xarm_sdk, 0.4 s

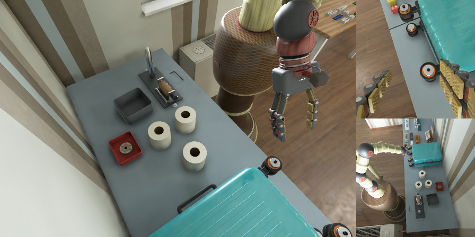R 260 564 351, -9 52 -85, 99 -5 -13, 80. Base. Camera 652 736 828, -17 -54 -83, -95 32 -2
arm.set_servo_cartesian([260.0, 564.4, 350.9, -171.2, -30.6, 82.5])
arm.set_gripper_position(517)
base.move(0.0, 0.0, 0.0)

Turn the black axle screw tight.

arm.set_servo_cartesian([251.2, 546.5, 387.6, -168.5, -42.4, 84.3])
base.move(0.1, -0.1, 0.0)
